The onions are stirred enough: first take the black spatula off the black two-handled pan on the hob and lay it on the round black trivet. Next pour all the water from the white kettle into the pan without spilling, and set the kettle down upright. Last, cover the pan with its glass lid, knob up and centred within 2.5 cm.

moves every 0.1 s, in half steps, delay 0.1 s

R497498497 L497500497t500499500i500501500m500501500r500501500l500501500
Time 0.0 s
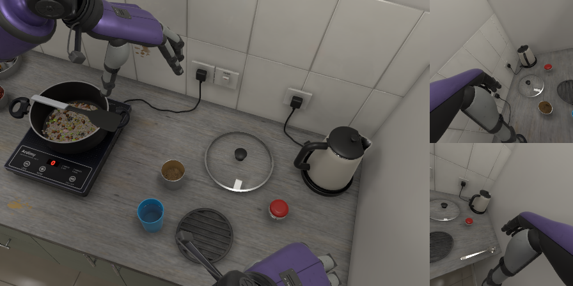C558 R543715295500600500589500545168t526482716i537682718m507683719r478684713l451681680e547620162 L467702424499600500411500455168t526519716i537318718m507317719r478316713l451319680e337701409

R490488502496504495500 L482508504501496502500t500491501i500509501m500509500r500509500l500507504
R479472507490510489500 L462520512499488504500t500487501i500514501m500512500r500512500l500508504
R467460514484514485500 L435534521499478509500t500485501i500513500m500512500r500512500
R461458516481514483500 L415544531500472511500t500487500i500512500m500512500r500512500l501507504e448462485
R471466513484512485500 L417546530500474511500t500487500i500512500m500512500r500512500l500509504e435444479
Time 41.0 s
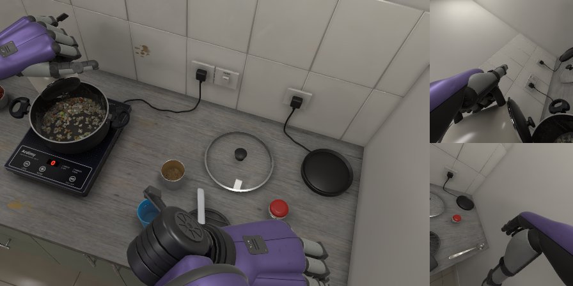C558 R536704297514598483594492533168t526481716i537682718m507683719r478684713l451681680e528609183 L413722454542574553427562471000t614332639i539421619m509415614r478418606l448414607e255676337

hold
hold
hold
hold
L489492506494500500500
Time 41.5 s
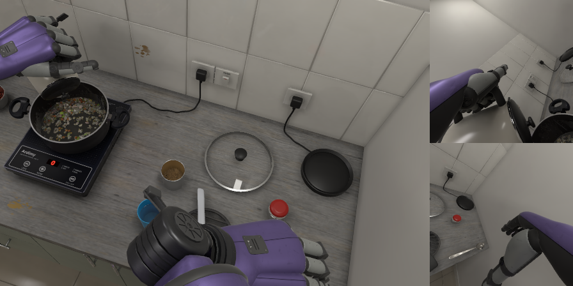C558 R536704297514598483594492533168t526481716i537682718m507683719r478684713l451681680e528609183 L413722454542574553427562471000t614332639i539421619m509415614r478418606l448414607e255676337

L482492515485500495500
L480492522480500492500
L482492521480500492500
L482492521483498493500
L479492525480498492500e538458546
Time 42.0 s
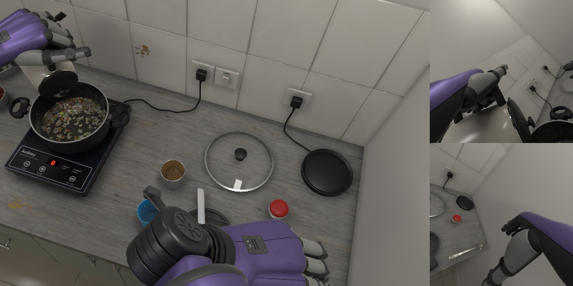C558 R536704297514597483594492533168t526481716i537682718m507683719r478684713l451681680e528609183 L410721458550576540434564461000t614332639i539421619m509415614r478418606l448414607e259658339

L478492527478498491500e539464548
L474490533472498487500e551446554
L472492534472498487500e565426557
L477492530472498487500e566436559
L480490528472498487500e565452562
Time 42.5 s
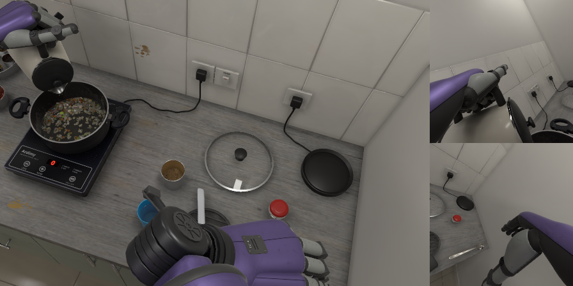C558 R536704297515598483594492533168t526481716i537682718m507683719r478684713l451681680e528609183 L406721465563575520444562445000t614332639i539421619m509415614r478418606l448414607e268644345

L482490528470496487500e560464561
L486490526470496487500e558474560
L498488518472496487500e553484558
L513488508473498489500r500499498e548492555
L537484495473498489500e544498552
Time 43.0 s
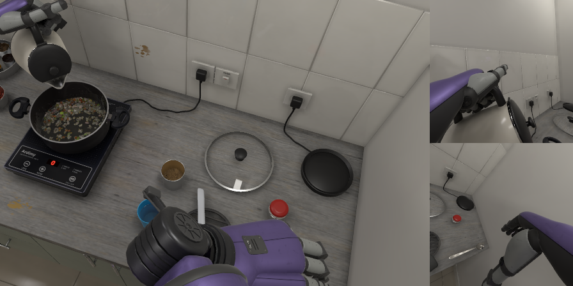C558 R536704297515598483594492533168t526481716i537682718m507683719r478684713l451681680e528609183 L405719470577564498455552427000t614332639i539421619m508415614r478418606l448414607e279636355

L560480485473498489500e541500549
L581480471473498491500e536508547
L595478462476498492500e533512543
L597480456480500492500e531518544
L596480455482500492500e530526547
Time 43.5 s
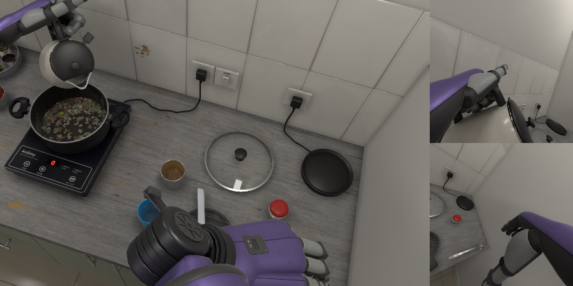C558 R537704297514598483594492533168t526481716i537682718m507683719r478684713l451681680e528609183 L426715464586548481461536415000t614332639i539421619m508415614r478418605l448414607e285638364

L594480455480500492500e528534549
L595480457480500492500e527544552
L597480456480500490500e531552557
L598482454481500490500e534560560
L601486455482500492500e535568562
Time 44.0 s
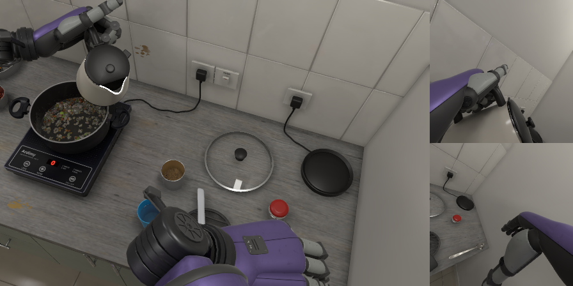C558 R536704297514598483594492533168t526481716i537682718m507683719r478684713l451681680e528609183 L454710453590532470462522410000t614332639i539421619m508415614r478418605l448414607e288646373

L601490457483500493500e542584568
L600496460483500495500e549594572
L601502461485502495500e558596573
L602508465486502497500e567606574
L603516467487502498500e577610572
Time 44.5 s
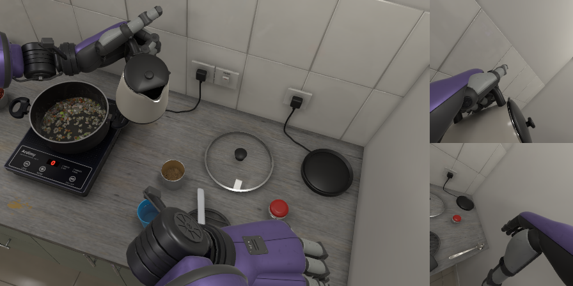C558 R536704297515598483594492533168t526481716i537682718m507683719r478684713l451681680e528609183 L482710442591517462460510409000t614332639i539421619m508415614r478418605l448414607e296663386

L604514469489502498500l500500499e586608569
L601518474489502500500
L600516477491502499500
L599518479491502499500
L599516479489502500500
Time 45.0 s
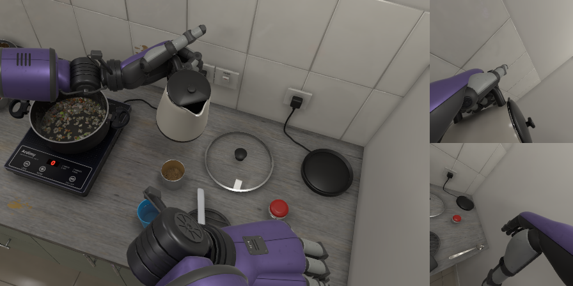C558 R537704297515598483594492533168t526481716i537682718m507683719r478684713l451681680e528609183 L512716433589508454454502411000t614332639i539421619m508415614r478418605l448414607e314687400

L598516484489500500500
L598518484489500500500r500499498
L597520486489500500500e621594522
L585522493489500500500e614574516
L563522498492496501500e596542512
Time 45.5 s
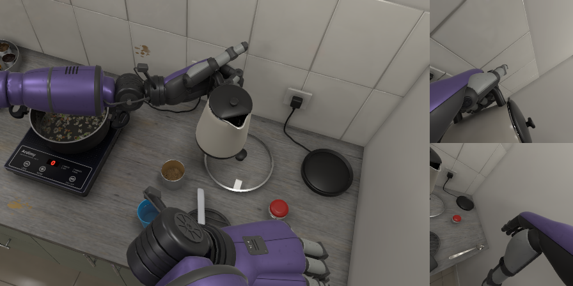C558 R537704297515598483594491533168t526481716i537682718m507683719r478684713l451681680e528609183 L541721425586499449449495414000t614332639i539421619m508415614r478418605l448414607e338711408

L550518503494492502500e585512512
L551514501494492502500e592502514
L560520489494490502500e595482517
L552520485497486503500e587464517
L537510491497484503500e576456515
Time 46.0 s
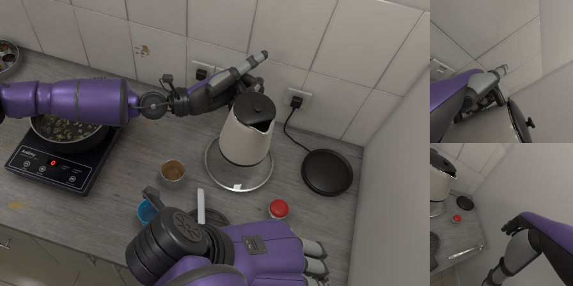C558 R537704297515597483594491533168t526481716i537682718m507683719r478684713l451681680e528609183 L557726424588494454453492412000t614332639i539421619m508415614r478418605l448414607e354719409

L532506488498486505500e579464512
L536506487498482505500e584474508
L550512484498474505500e599482504
L560516483498466505500e621494499
L561516480498462505500e631508491
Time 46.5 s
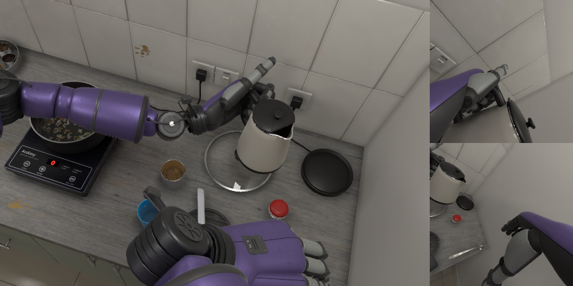C558 R537704297515597483594492533168t526481716i537682718m507683719r478684713l451681680e528609183 L569731423595492471471491405000t614332639i539421619m508416614r478418605l448414607e368714411

L555514480499460504500e636518483
L552512479499462504500e640522475
L555510480498462505500e645530465
L557508481497462503500e649538453
L557508481496462501500e654534442
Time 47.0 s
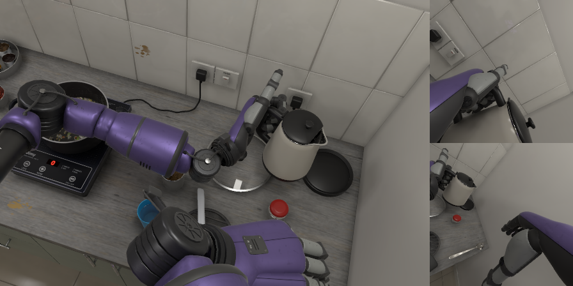C558 R537704297514597483594492533168t526481716i537682718m507683719r478684713l451681680e528609183 L584737423599493508507492401000t614332639i539421619m508415614r478418605l448414607e396719407

L555510482498462501500e658532430
L555510482498462501500e662518420
L554510485496462501500e661508410
L554508485496464501500e652514398
L551514488496468501500e638518393
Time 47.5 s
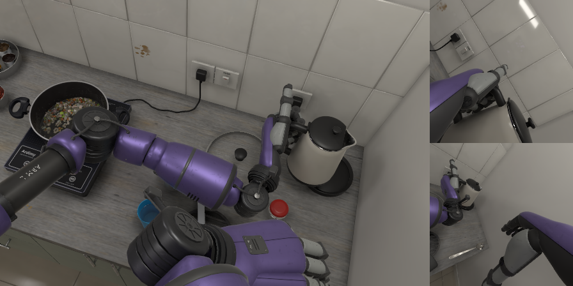C558 R537704297514598483594492533168t526481716i537682718m507683719r478684713l451681680e528609183 L598743423591492541540493409000t614332639i539421619m508415614r478418605l448414607e431725391

L549520493494472502500e625524387
L545524496494476502500e615526382
L540528498494482502500e597522386
L532530499494490502500e579520401
L516518498e553514430
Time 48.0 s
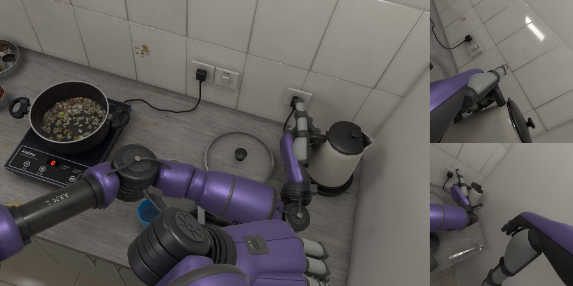C558 R537704297514598483594492533168t526481716i537682718m507683719r478684713l451681680e528609183 L610753424580490559559493420000t614332639i538421619m508416614r478419605l448414607e458730367

L501500497e531506461
Le521498475
hold
hold
L499492498494500500500
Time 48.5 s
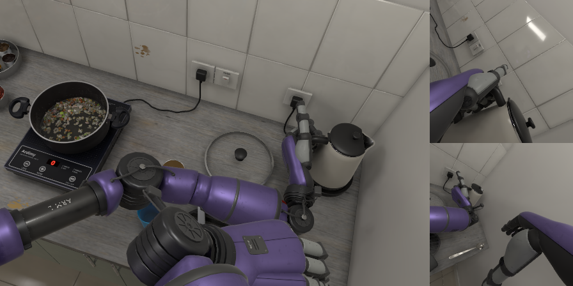C558 R536704297514598483594492533168t526481716i537682718m507683719r478684713l451681680e528609183 L611755424579492560560493420000t614332639i538421619m508416614r478419605l448414607e462732361

L497492499493500498500
hold
hold
hold
L497492497495500498500
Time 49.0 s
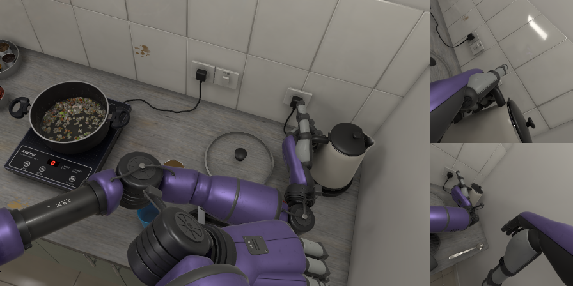C558 R537704297514598483594492533168t526481716i537682718m507683719r478684713l451681680e528609183 L612755425579492560560491420000t614332639i539421619m508416614r478418605l448414607e461731362

hold
L502500499495500498500
L510510503495500498500
L510518505493500498500
L505520502493500498500
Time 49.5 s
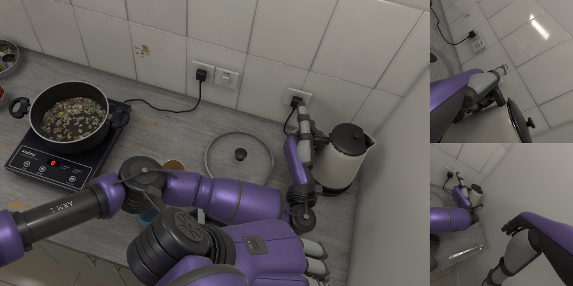C558 R537704297514598483594492533168t526481716i537682718m507683719r478684713l451681680e528609183 L614758425579491560559489420000t614332639i539421619m508415614r478418605l448414607e463732359

L498516501
L495512498
L495506498
hold
hold
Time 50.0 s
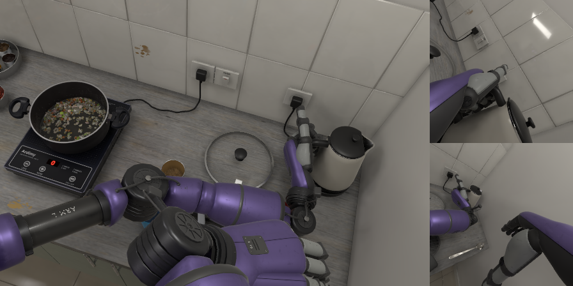C558 R537704297514598483594492533168t526481716i537682718m507683719r478684713l451681680e528609183 L614763426579491560559488420000t614332639i539421619m508415614r478418605l448414607e465735355

hold
hold
L495500498499500498500i500499503m500500504r500501504l500500503
Li500489529m500492538r501496536l500497523
Li501463554m500464569r500469568l498476546
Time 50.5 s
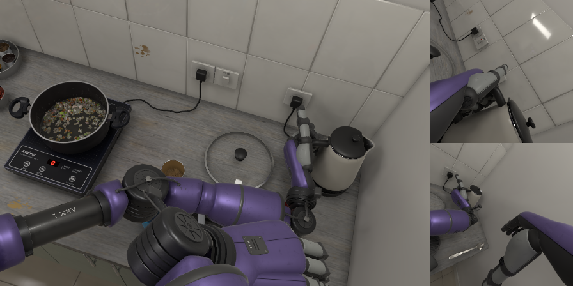C558 R536704297514598483594492533168t526481716i537682718m507683719r478684713l451681680e528609183 L614763426579491560559489420000t614333639i538421622m508416618r478420609l448415609e465735354

Li502442555m500440567r498445568l497473540
Lt499500500
Lt498500500i501476508m500474511l498487506
Li500492501m500491503r500491502l499491505
Lr500496501l499493504
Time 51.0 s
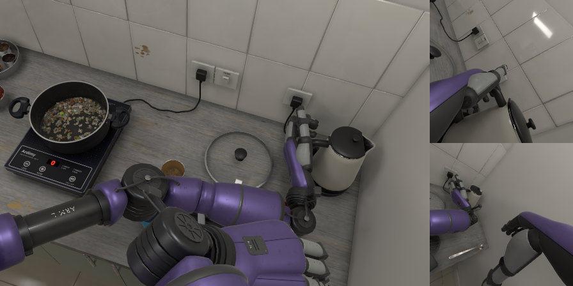C558 R536704297514598483594492533168t526481716i537682718m507683719r478684713l451681680e528609183 L614763426579491561559487421000t612332639i540363682m509357694r477366684l445385656e465735355

Lt500501501
Lm500499500
hold
hold
Lt501500500
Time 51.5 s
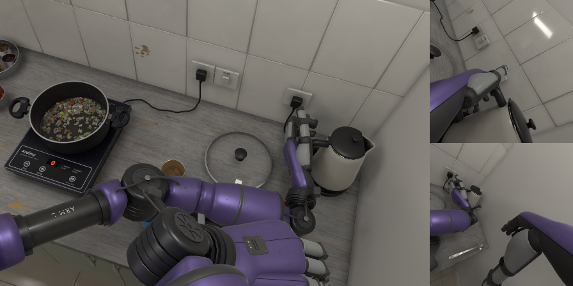C558 R536704297514598483594492533168t526481716i537682718m507683719r478684713l451681680e528609183 L614763426579491560559487420000t612333640i540360683m508353695r477363685l445380659e465735355

L497496499
hold
hold
Lt500499500
hold
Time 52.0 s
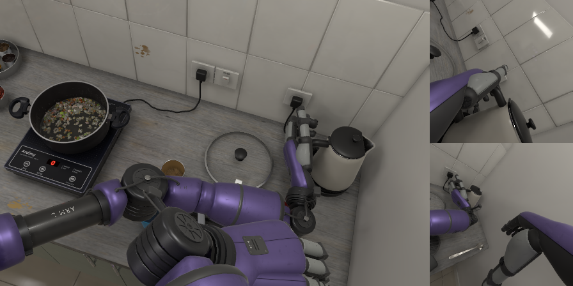C558 R536704297514598483594492533168t526481716i537682718m507683719r478684713l451681680e528609183 L614763426579491560559487420000t613333640i540360683m508353695r477363685l445380659e465735355

Lt499499500
hold
Lt499500500
Lt499500500
hold
